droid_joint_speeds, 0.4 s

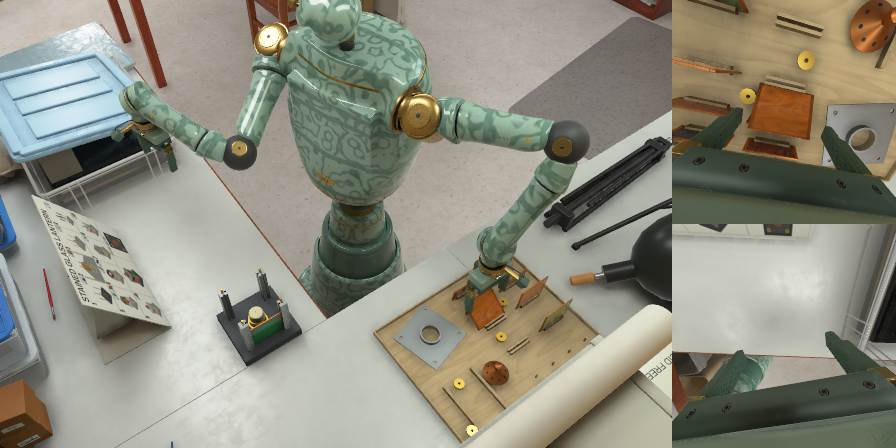R joints 63 -22 59 110 47 155 39, 408 -398 1041, 0 0 -100, 0 -100 0, 110. L joints 47 110 -110 122 -142 35 103, 115 525 864, 4 9 -100, 96 -28 1, 110. Torso joints 398. Base. Camera 958 755 2142, -48 -42 -77, -64 77 -2

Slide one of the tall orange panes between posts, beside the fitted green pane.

[0.00, 0.00, 0.00, 0.00, 0.00, 0.00, 0.00, 0.00, 0.02, -0.04, -0.05, -0.04, -0.04, -0.02, 0.05, 0.00, 0.000, 0.000, 0.000, 0.000]
